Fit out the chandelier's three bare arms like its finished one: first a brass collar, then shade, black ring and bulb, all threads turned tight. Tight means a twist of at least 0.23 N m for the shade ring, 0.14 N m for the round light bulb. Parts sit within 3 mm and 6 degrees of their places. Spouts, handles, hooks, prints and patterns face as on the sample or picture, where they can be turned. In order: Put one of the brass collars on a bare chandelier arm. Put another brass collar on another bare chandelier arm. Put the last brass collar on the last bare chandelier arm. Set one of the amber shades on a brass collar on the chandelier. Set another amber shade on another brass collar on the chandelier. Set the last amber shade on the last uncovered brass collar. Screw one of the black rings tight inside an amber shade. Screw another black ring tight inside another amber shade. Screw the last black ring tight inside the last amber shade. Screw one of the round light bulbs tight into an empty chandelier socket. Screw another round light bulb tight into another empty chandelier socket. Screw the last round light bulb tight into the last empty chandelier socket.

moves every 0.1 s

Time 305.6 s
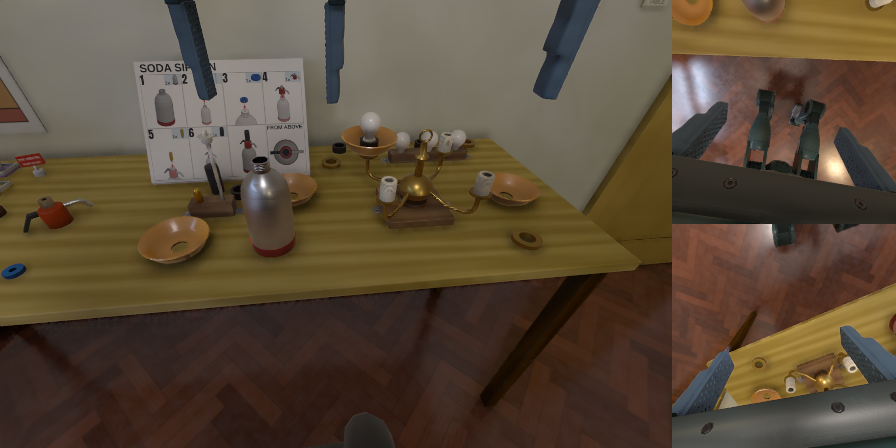C539 R555519311500600499400500509110e603484256 L484522324500600500600500492110e423482284

R500500500500500500465
R502503503
R505507507500501500500
R512516515500502500500
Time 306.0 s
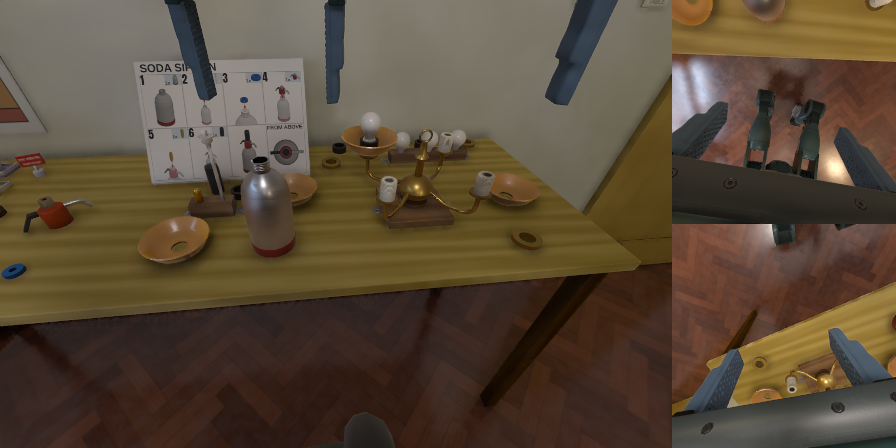C539 R557521313500600499400500510084e603484256 L484522324500600500600500492110e423482284

R519525524500503500500
R524532531500504500500
R527536535500505500500e507514514
R528538536501505500500e505514515
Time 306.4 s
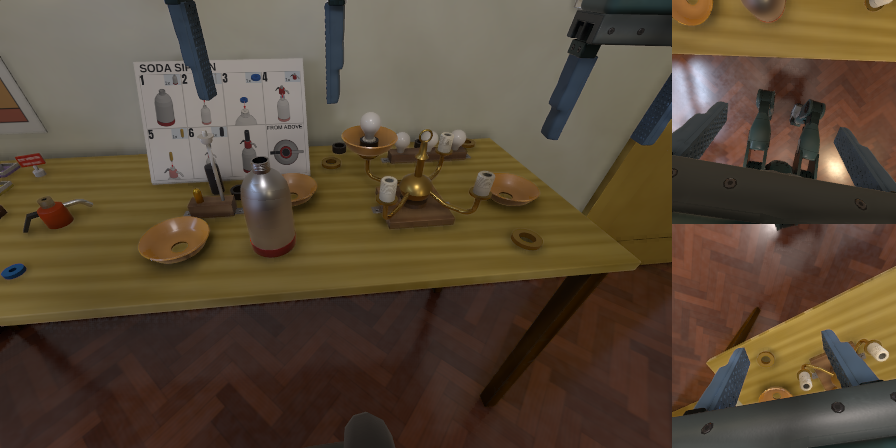C539 R567535326500600499401500516075e606490262 L484522324500600500600500492110e422482284

R528538536501505500500e507521519
R528538536501505500500e508526522
R528538536500505500500e505525522
R528538536500505500500e503527523
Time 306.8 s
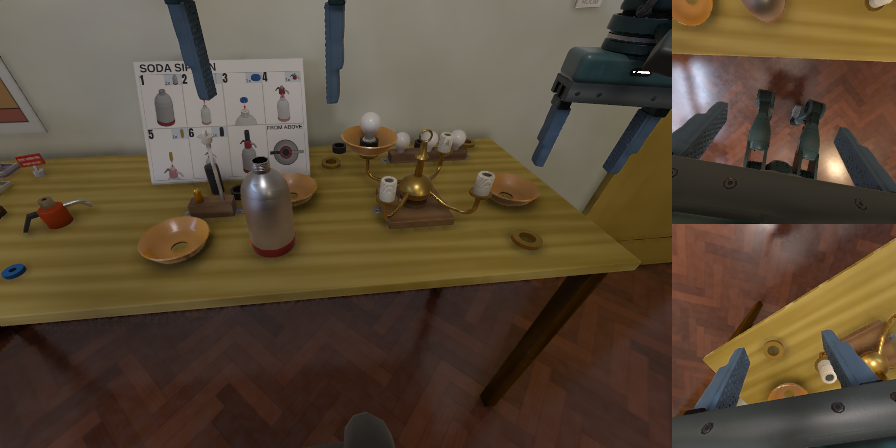C539 R579552341500600499403500523075e609500271 L484522324500600500600500492110e422482284

R528538536501505500500
R528539536501505500500
R528538535501505500500
R525541533501505500500e493529524
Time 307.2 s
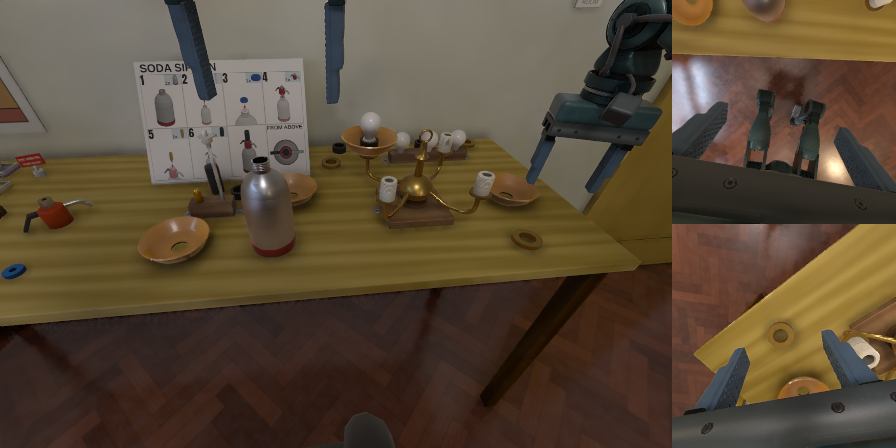C539 R591568356500600499405500530075e607510281 L484522324500600500600500492110e422482284

R521546529501504500500e493531522
R516549522500503500500e493530518
R510549515
R505540508501501499500
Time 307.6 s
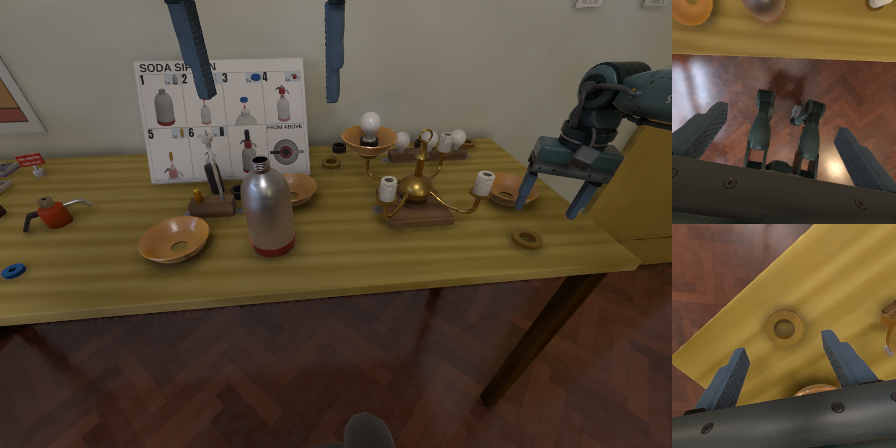C539 R597589364500600499406500533075e605523289 L484522324500600500600500492110e423482284

R502527504
R500514501
hold
hold
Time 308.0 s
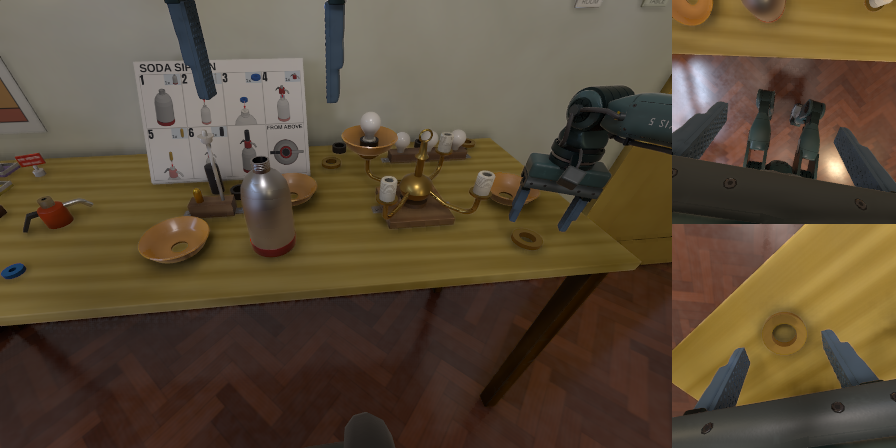C539 R597594364500600500406500534075e605527290 L484522324500600500600500492110e423482284

hold
R500501501
R500506501
R500513502
R501521502
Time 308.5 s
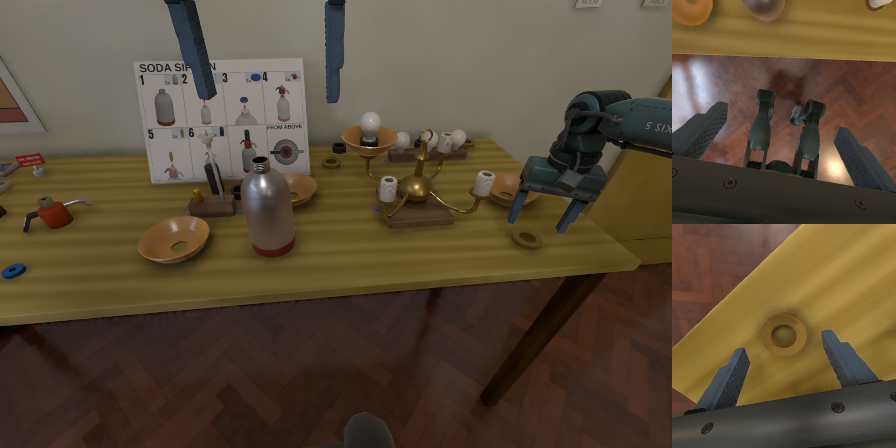C539 R597597364500600500406500534075e604528291 L484522324500600500600500492110e423482284

R502525503
R502523502
R501517501500500501478
R500509501
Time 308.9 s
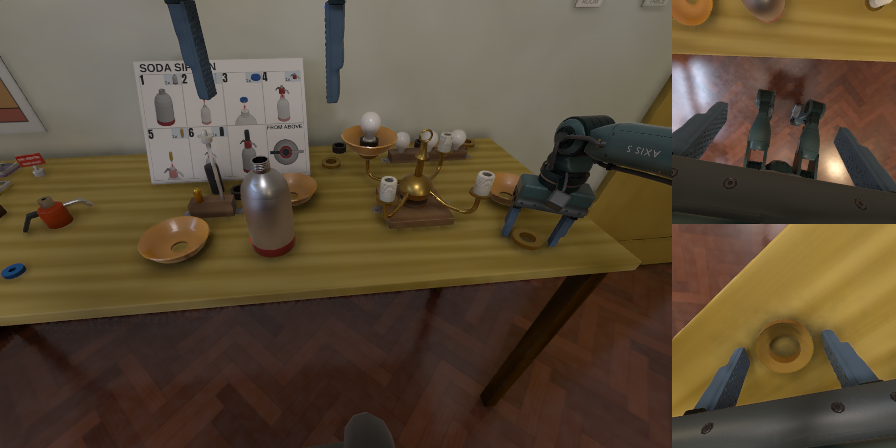C539 R597606365500600500406500534072e603533292 L484522324500600500600500492110e423482284

hold
R499500500
hold
hold
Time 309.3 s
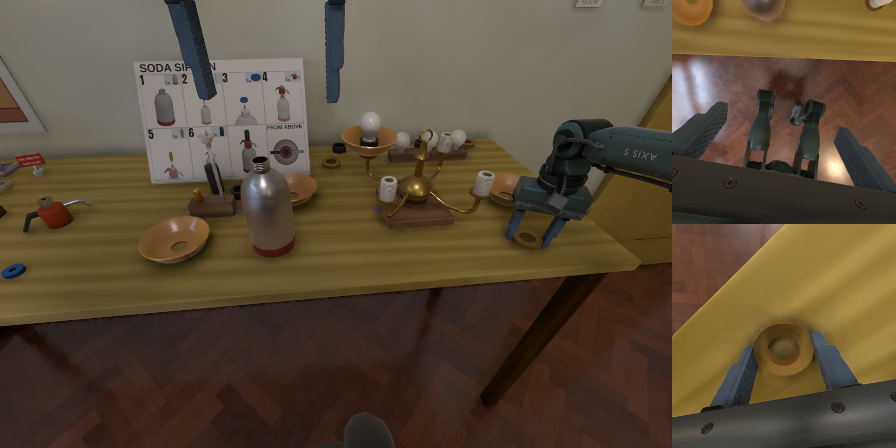C539 R597607365499600500406499534055e603534292 L484522324500600500600500492110e423482284

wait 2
R500492500500500500494 L494504503
R498482498 L485509507
R489470491501497500500 L472517513
R478463483501493500500e511472485 L462523517e472514501
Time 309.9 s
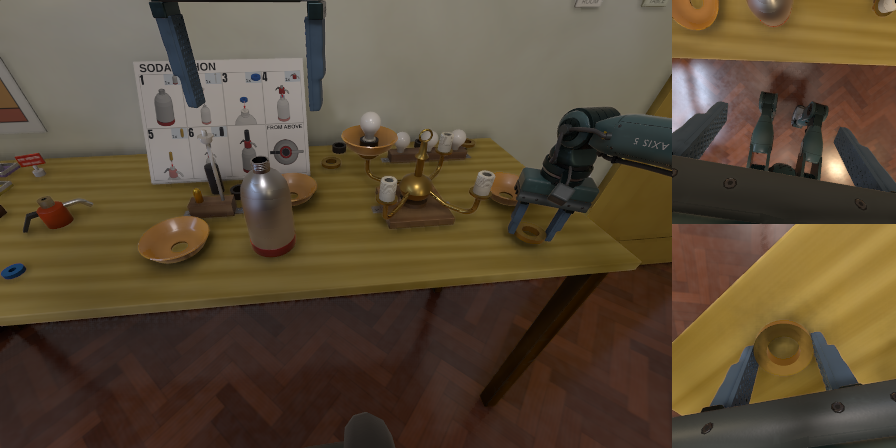C539 R596602365499600500406499533054e605530290 L480525326500600500600500492110e417485285

R466465473500489500500 L454527521e469517500
R457472467499486500500 L451529523e468519500
R453479463499485500500 L450530523e470521500
R452482463500485500500 L450530523e472522499
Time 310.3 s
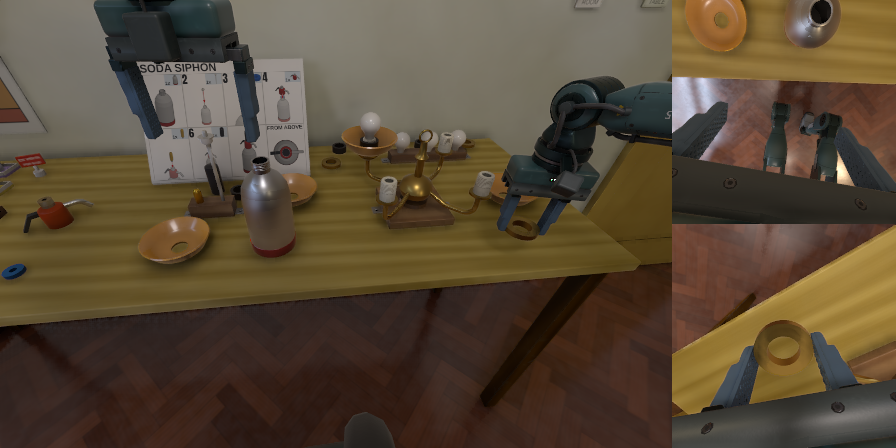C539 R579588351500600500401500514054e610519283 L458538336500600500600500492110e404493285

R454485464500485500500 L450530523e475522499
R458486467499486500500 L450530523
R468490475499490501500 L452529522e479528502
R479494485499493501500 L457526520e483526503
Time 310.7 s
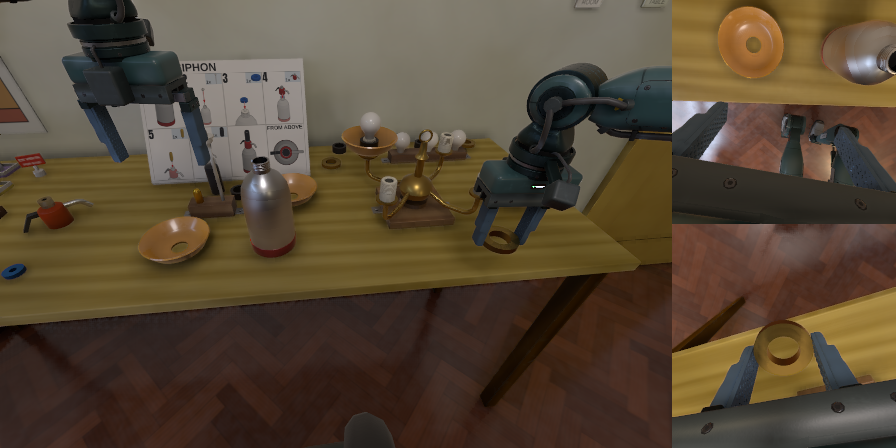C539 R562582337500600501400500495054e610513280 L437551346501600500600499492110e394503285

R490498493 L468519515
R497499498500499500500 L480511510
L491505504
hold
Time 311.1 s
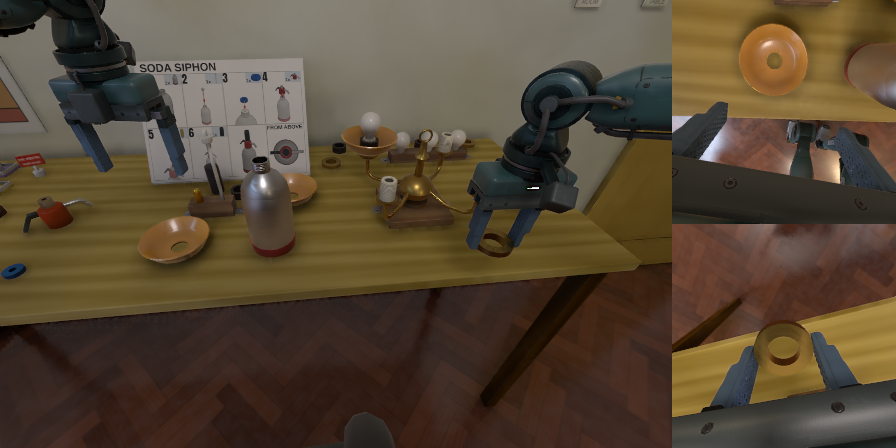C539 R560581335499600500400499492054e610513280 L428556351501600500600499492110e391508285

L500500500
hold
R500499500
R500496500e500496500 L501496500e501495501
R500489500e500489500 L501489500e501488500
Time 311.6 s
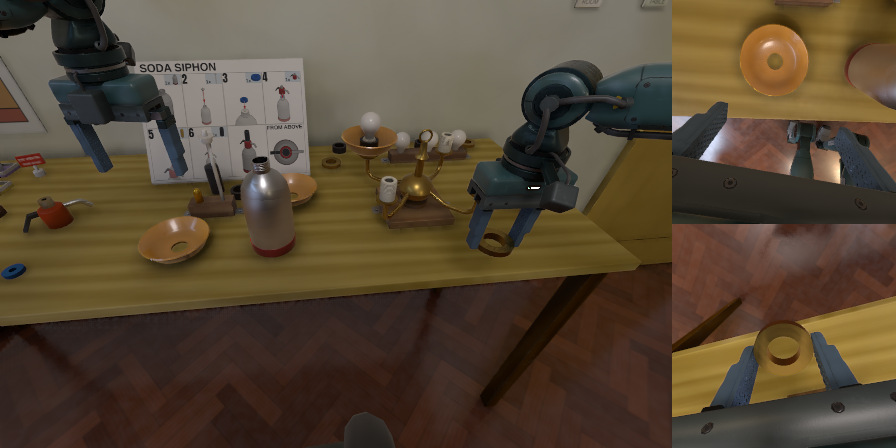C539 R560581335499600500400499492054e610513280 L428556351500600500600500492110e391508285

R500481500e500482500 L500481500e501482500
R500475500e500478499 L500476500e501479500
R499475500e500478500 L500475500e501478500
R499477500e500478500 L500477500e501478500
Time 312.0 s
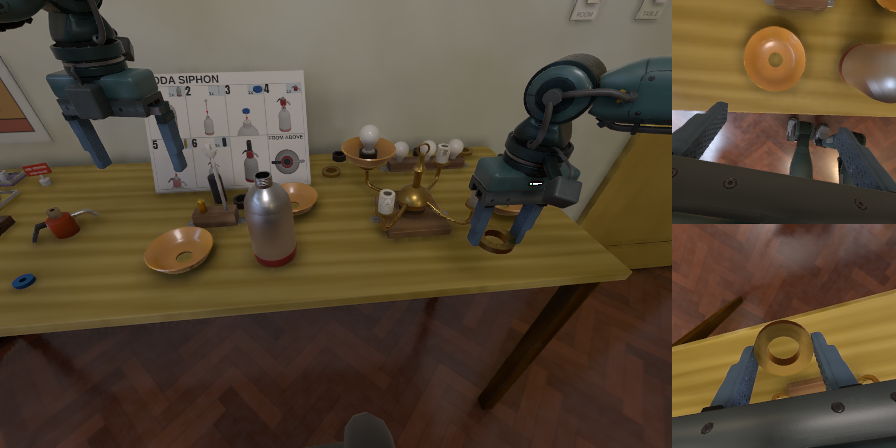C539 R560580335499600500400499492054e610512280 L428555351500600500600500492110e391507285

R500479500e500479500 L500479500e500479500
R500479500e500479500 L500479500e500480500
R500480500e500480500 L500480499e500480500
R500480500e500480500 L500481500e500480500
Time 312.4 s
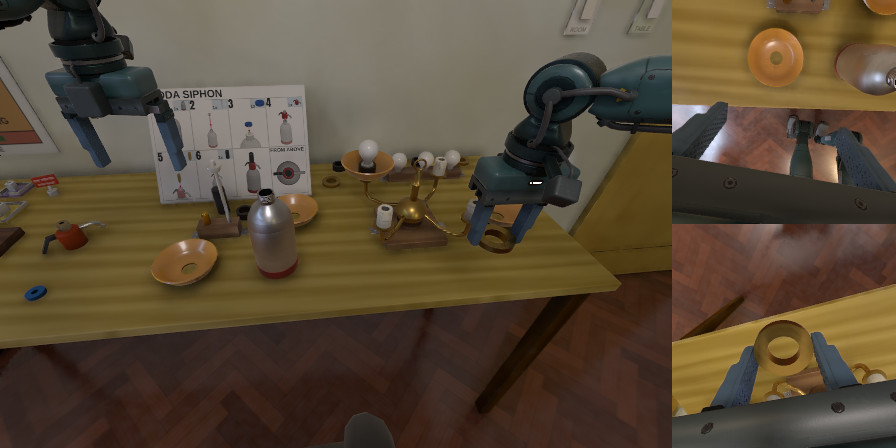C539 R560580335499600500400499492054e610512280 L428554351500600500600500492110e392507285

R500480500e500480500 L500481500e500480501
R500481500e500480500 L500481500e500480501
R500485500e500482501 L500485500e499481500
R500492500e500488501 L500492500e499488500
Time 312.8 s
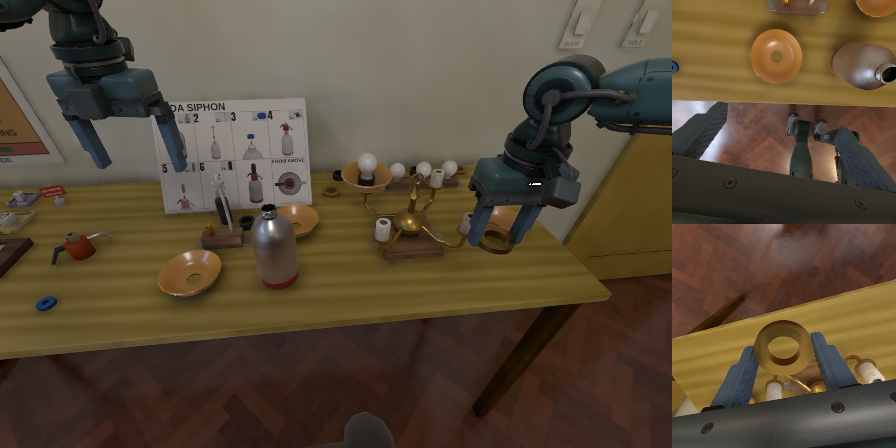C539 R560580335499600500400499492054e610512280 L428555351500600500600500492110e391506285

hold
hold
hold
hold
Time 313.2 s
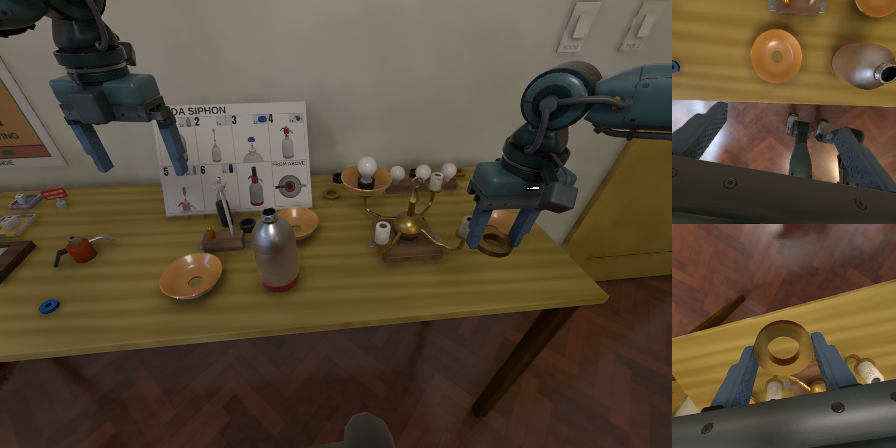C539 R560582335499600500400499492054e610513280 L428556351500600500600500492110e391508285

hold
L500500500 B502498501
B506495502
B511490504
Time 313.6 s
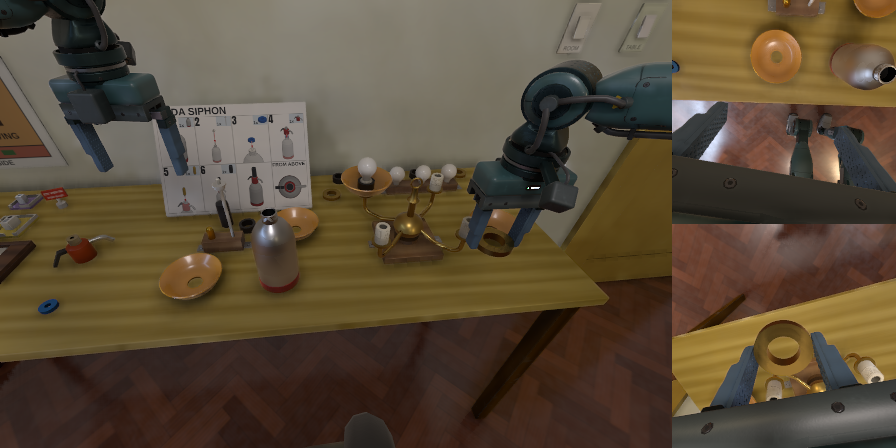C539 R560581336499600500400499492054e610513281 L428556351500600500600500492110e392508286

B517485507
B522481509
B527477511
B531473512
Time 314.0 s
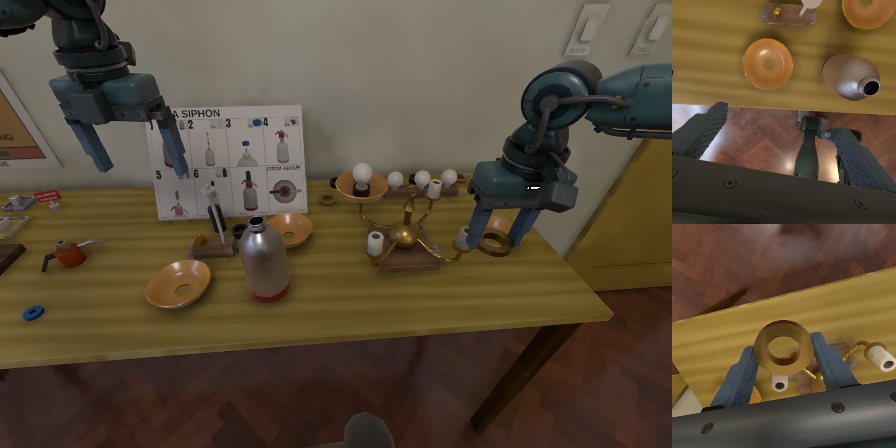C539 R560581335499600500400499492054e610513280 L428556351500600500600500492110e391508285

B534470514
B537467515
B540465516
B543463517
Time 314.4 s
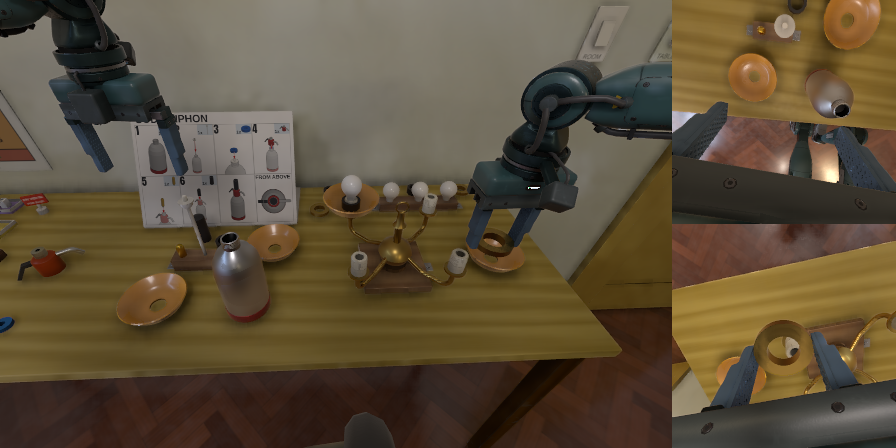C539 R560581336499600500400499492054e610513280 L428556351500600500600500492110e391508285

B544463517
B544463517
B543463517
B542463517
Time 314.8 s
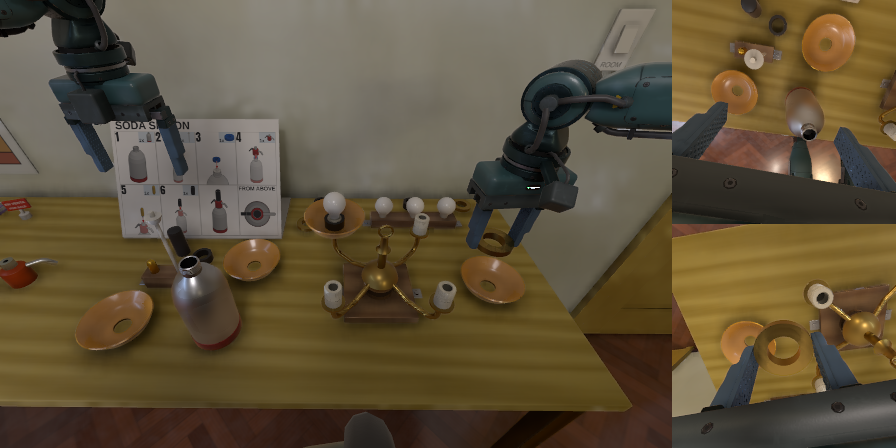C539 R560581335499600500400499492054e610513280 L428556351500600500600500492110e391508285

B540465516
B538467515
B535470514
B531473513
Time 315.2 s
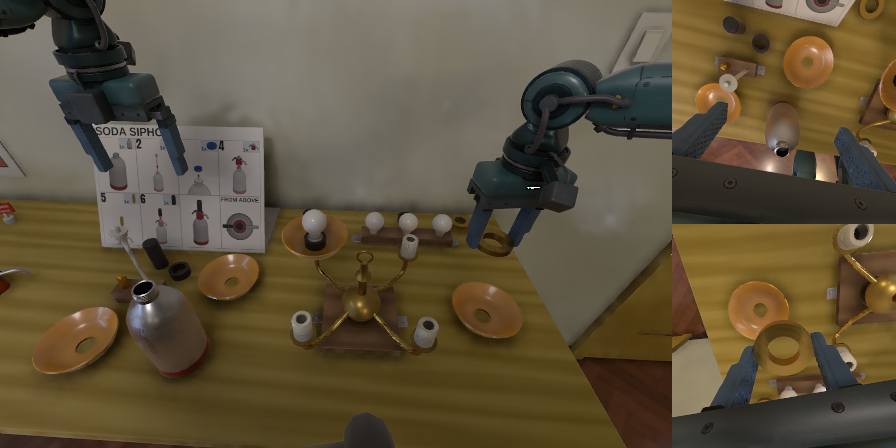C539 R560581335499600500400499492054e611513282 L428556351500600500600500492110e393508286

B527476511
B522480509
B517485507
B512490505
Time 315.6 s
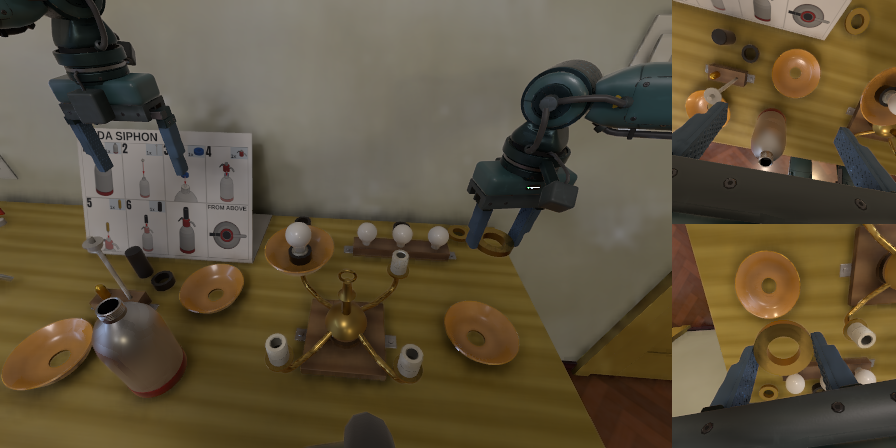C539 R560581335499600500400499492054e609513280 L428556351500600500600500492110e391508285

B507494503
hold
hold
hold
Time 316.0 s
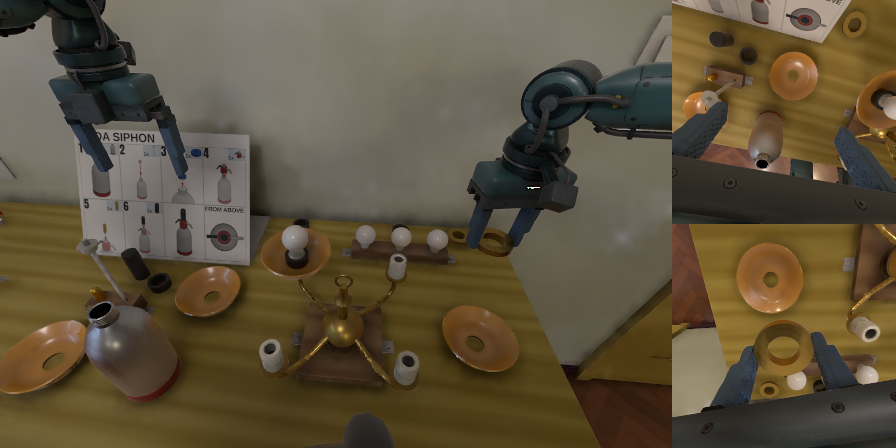C539 R560581335499600500400499492054e610513280 L428556351500600500600500492110e391508285

hold
hold
hold
hold
R495500496500498500500
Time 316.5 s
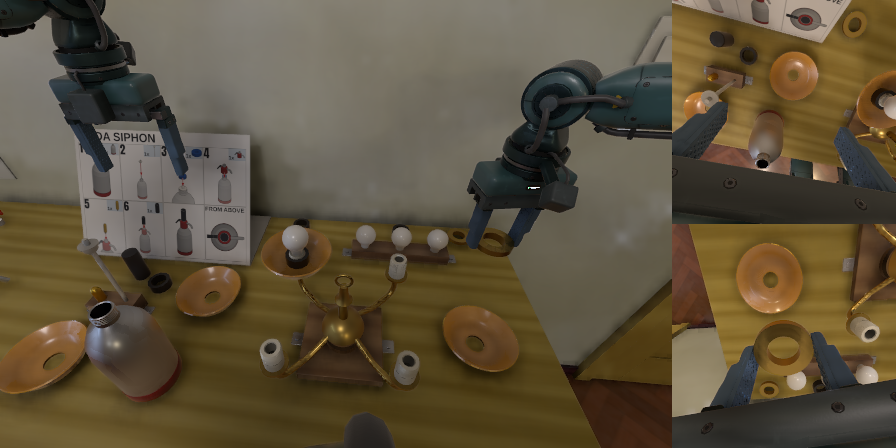C539 R560581335499600500400499492054e610513280 L428556351500600500600500492110e391508285

R488500491500496500500
R476500482500493500500
R466500474500489500500
R459501469500487500500
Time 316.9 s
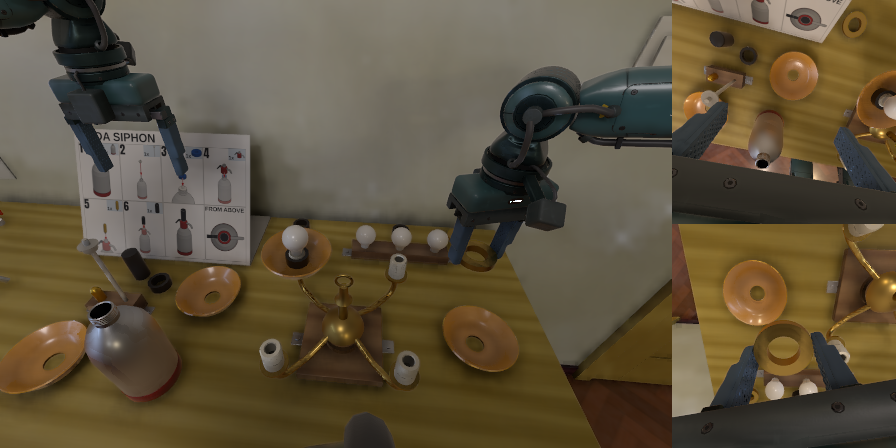C539 R548581327499600500402499479054e608512281 L428556351500600500600500492110e391508285

R455501466500486500500e484490509
R454503465500485500500e479489512
R455506466500485501500e476492514
R460514470500487501500
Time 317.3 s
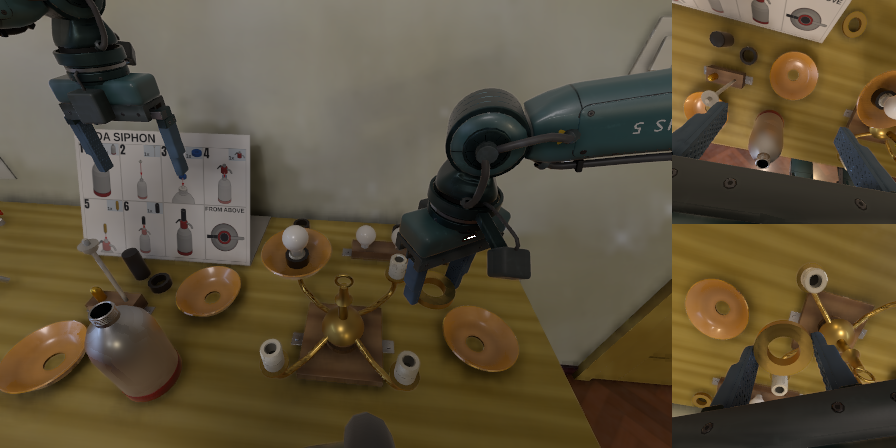C539 R532583314499600500408499461054e600508286 L428556351500600500600500492110e391508285

R467520475500490500500
R479520484500494500500
R490516493500497501500
R498509498
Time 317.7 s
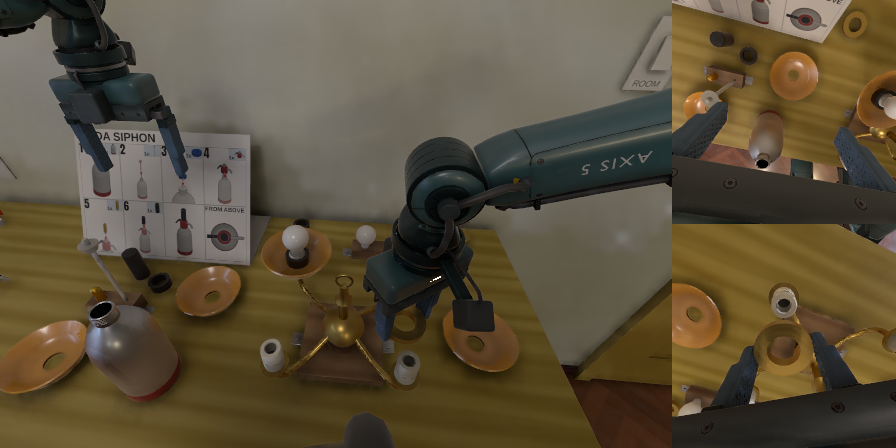C539 R522591306498600500412499452054e592509291 L428556351500600500600500492110e391508285

R500503500
hold
hold
R502503493500500500508
R504506485
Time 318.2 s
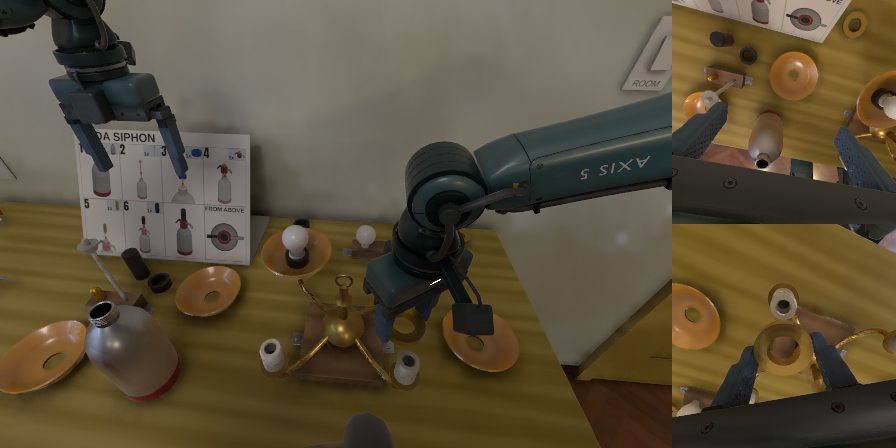C539 R522592305498600500412499452054e593510292 L428556351500600500600500492110e391508285

R505511482
R504514484e500501500
R503514490
R501512496
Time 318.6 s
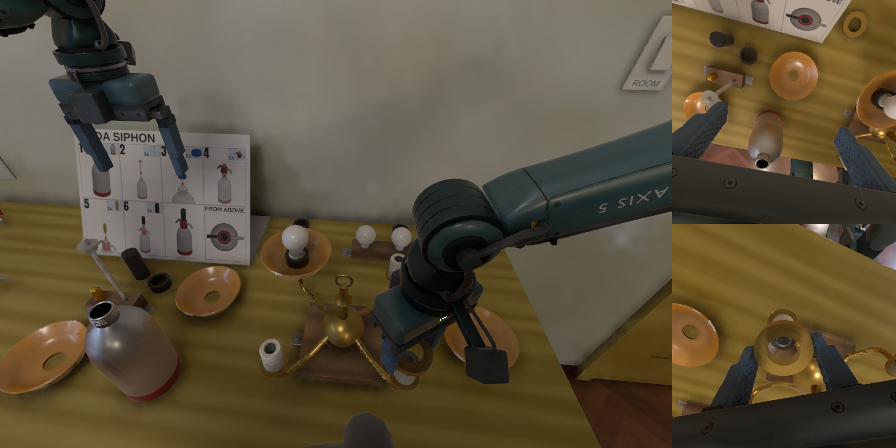C539 R524596299498600500412499452055e593511291 L428556351500600500600500492110e391508285

R500513499
R500514500
R500515501
R500517500
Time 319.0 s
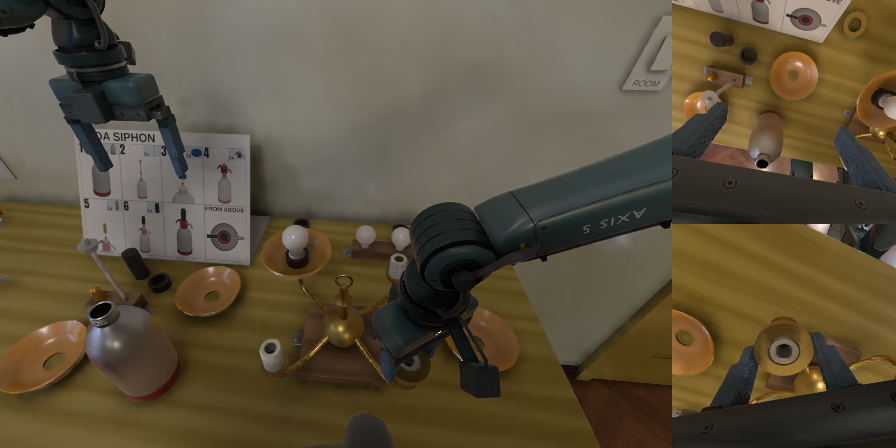C539 R524603299498600500412499452055e592514294 L428556351500600500600500492110e391508285

R500516500
R500514500
R500508501
hold
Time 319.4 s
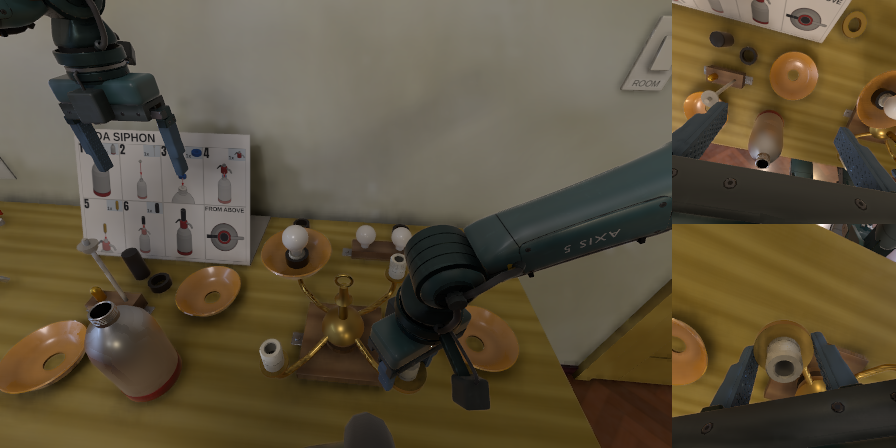C539 R524609299498600500412499452055e591517295 L428556351500600500600500492110e391508285

R500500500
hold
R500500500500500499515
hold
R500500500500500500500
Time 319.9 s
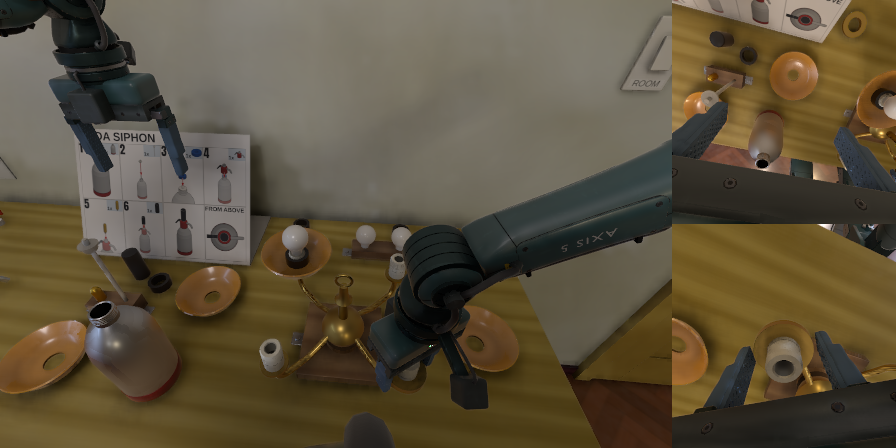C539 R524609299499600500412499452063e591517296 L428556351500600500600500492110e391508285

hold
hold
hold
R500492500 L504506504500497500466
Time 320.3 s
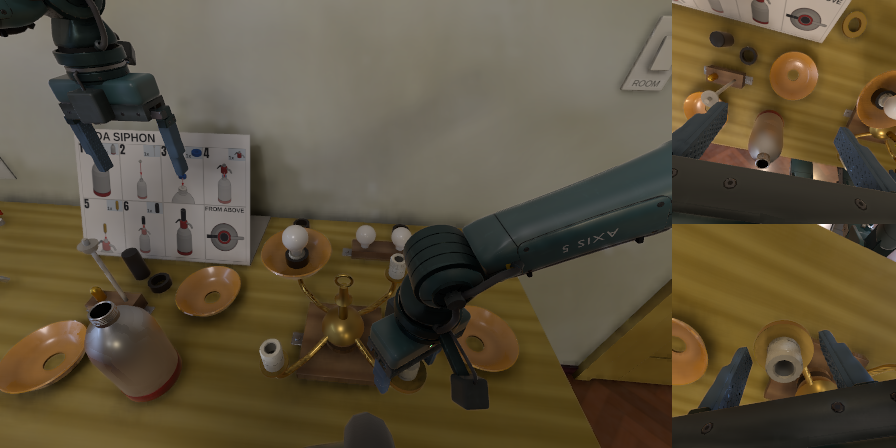C539 R524609299499600500412499452070e591517296 L428556351500600500600500492110e391508285

R500483500e502488494 L509515508501492501500e505506510
R500473500 L518527515501485502500e511510518
R503466501500501500500 L525538521502480503500
R519463504500504500500 L529545526503476503500
